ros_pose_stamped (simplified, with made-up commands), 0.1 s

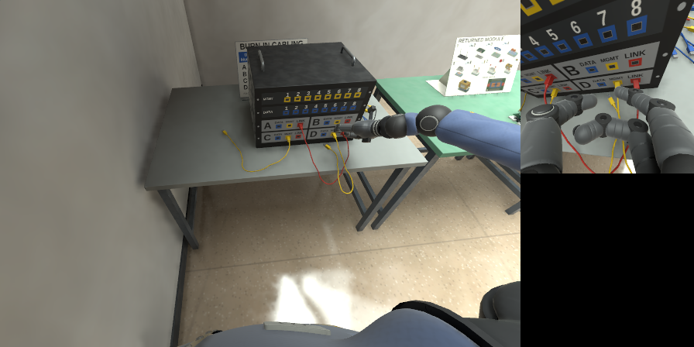R 845 -475 942, 73 22 -65, -1 -95 -32, 3, tips 0 -28 170, 15 21 178, -15 -25 119. Base. Head -7 49. Camera 131 -19 1563, 64 -8 -76, -13 -99 -1
pose: {position: {x: 0.8450, y: -0.4754, z: 0.9420}, orientation: {x: -0.905, y: 0.069, z: -0.392, w: 0.149}}
gripper: {position: 0.0030}
thumb: {thumb_x: 0.0000, thumb_y: -0.0278, thumb_z: 0.1695}
index: {index_x: 0.0152, index_y: 0.0206, index_z: 0.1780}
middle: {middle_x: -0.0152, middle_y: -0.0251, middle_z: 0.1187}
base: {forward: 0.0000, left: 0.0000, turn_left: 0.000}
head: {pan: -0.126, tilt: 0.862}

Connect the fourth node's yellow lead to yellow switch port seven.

pose: {position: {x: 0.8492, y: -0.4737, z: 0.9073}, orientation: {x: -0.905, y: 0.045, z: -0.392, w: 0.157}}
gripper: {position: 0.0029}
thumb: {thumb_x: 0.0000, thumb_y: -0.0273, thumb_z: 0.1692}
index: {index_x: 0.0152, index_y: 0.0208, index_z: 0.1780}
middle: {middle_x: -0.0152, middle_y: -0.0252, middle_z: 0.1187}
